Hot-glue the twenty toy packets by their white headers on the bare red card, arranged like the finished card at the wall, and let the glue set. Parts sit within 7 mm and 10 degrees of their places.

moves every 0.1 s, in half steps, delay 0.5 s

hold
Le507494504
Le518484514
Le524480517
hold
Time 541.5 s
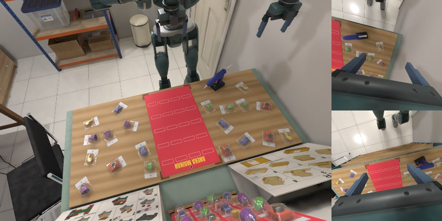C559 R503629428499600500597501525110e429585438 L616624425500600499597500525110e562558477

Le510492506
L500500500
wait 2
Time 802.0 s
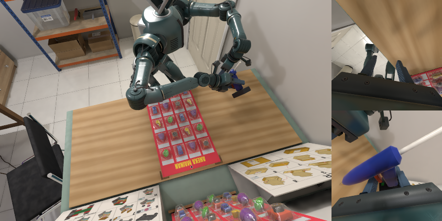C559 R586669386592538512539412474045e465645354 L574688427480597514444500417055e582636494

R506506552519474520500e535498500 L483438561
R501510555518470525500 L486446553
R495512557519468528500 L490462537
R490508554519468528500 L495478522
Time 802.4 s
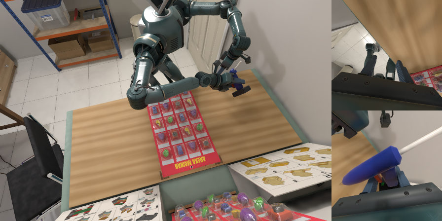C559 R587670389590539518543414473045e466644354 L573685431480597514444500417055e584633498

R487508548517468527500
R485510542517468527500 L498498500
R484508539516470525500
R481508533514470525500
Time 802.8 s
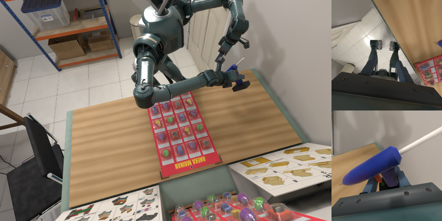C559 R588672400578549540561426472045e474643355 L570672444481597513444500417055e587626511

R480508527512470526500
R479508523512470526500
R476508520514470525500
R473506517515470527500
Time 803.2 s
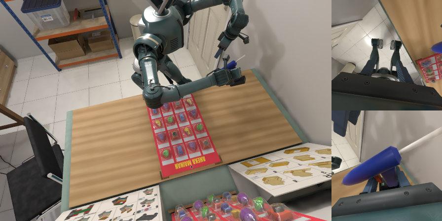C559 R586674410554556563581445480045e484645355 L569669446481597513444500417055e587625513

R472506513513470530500e543506517
R471508507511470528500e543500519
R469510499509470529500
R472520492506472527500
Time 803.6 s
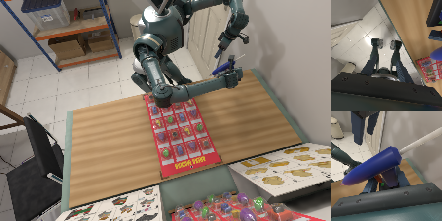C559 R582676417527557578593463495045e493647357 L569669446481597513444500417055e587625513

R477536491503478522500
R486544491501486514500
R493544496499494506500
R498536499
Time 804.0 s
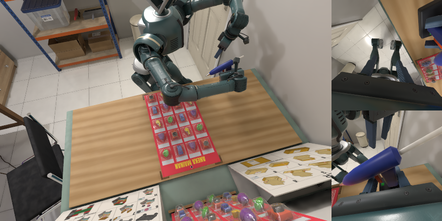C559 R576678420496551586598483514045e503649361 L569669446481597514444500417055e587625513

R500520500
R500508500
hold
hold
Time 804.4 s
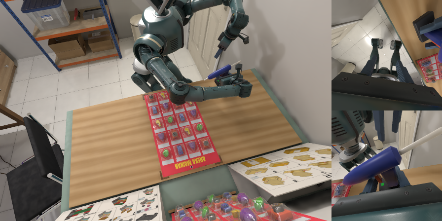C559 R571685418474546585596499530045e510652364 L569669446481597513444500417055e587625513

hold
R500500500
R500504500
R500508500
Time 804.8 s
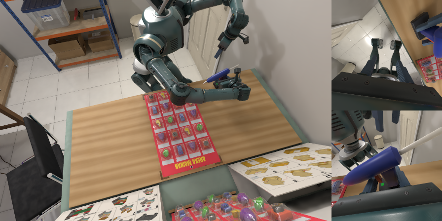C559 R570690418473546585595499530045e510655365 L569669446481597513444500417055e587625513

R500510500
R500510500
R500510500
R500512500
R500498500
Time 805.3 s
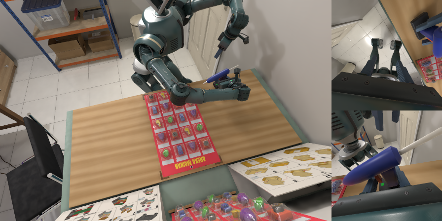C559 R570691418474546585595499530045e510655365 L569669446481597513444500417055e587625513

hold
hold
hold
hold
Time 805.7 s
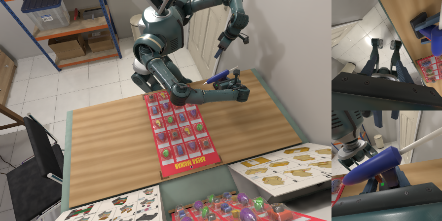C559 R570693418474546585595499530045e510656365 L569669446481597513444500417055e587625513

hold
R500500498500500500510
R500500498500500500509
R500500500
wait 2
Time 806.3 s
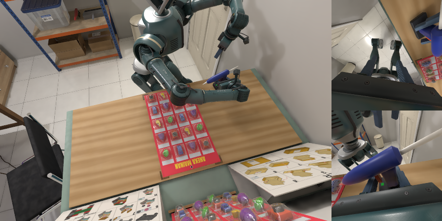C559 R570692418473546585595499530045e510656365 L569669446481597514444500417055e587625513

hold
R500508500
R500512498
R502508491
R506500480
R513494460
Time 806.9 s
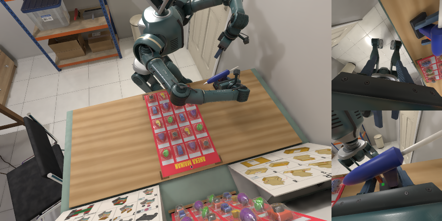C559 R570692418474546585595499530054e510656365 L569669446481597513444500417055e587625513

R518490445
R516484445
R512476454
R507456476
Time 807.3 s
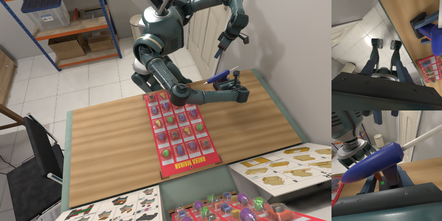C559 R570694417473546585595499530054e511657365 L569669446481597513444500417055e587625513

R501434498
R496410517e495458495
R490392529e490448494
R487382540e489442496
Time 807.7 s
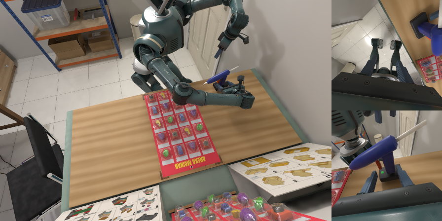C559 R573692407474546585595500530054e514657367 L569669446481597514444500417055e587625513

R486380544500498502500
R487390542
R488410536
R491442525
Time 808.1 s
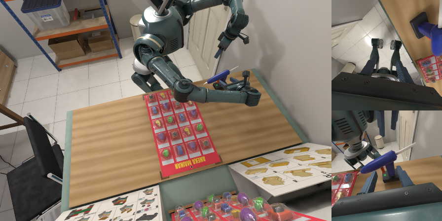C559 R574678405474546585595500530054e514651367 L569669446481597514444500417055e587625513

R497468513
R501488504
hold
R500500500
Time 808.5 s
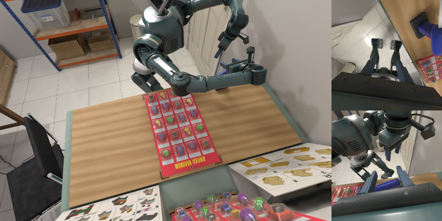C559 R572653414473546585595500531054e512639367 L569669446481597513444500417055e587625513

hold
hold
hold
hold
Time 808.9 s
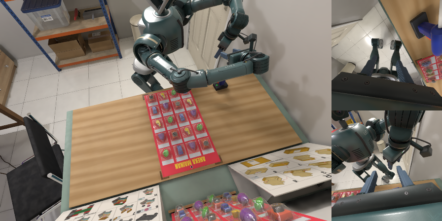C559 R571644417473546585595500531054e512636368 L569669446481597513444500417055e587625513

hold
hold
hold
hold
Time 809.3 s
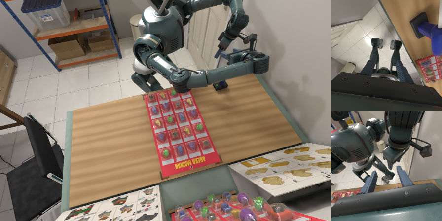C559 R571644417473546585595500531054e512636368 L569669446481597513444500417055e587625513

hold
hold
hold
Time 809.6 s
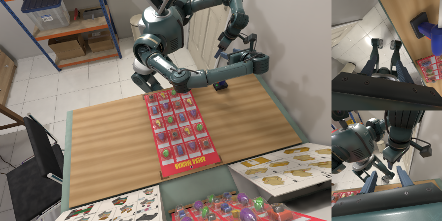C559 R571644417473546585595500531054e512636368 L569669446481597513444500417055e587625513

hold
hold
hold
hold
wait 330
done
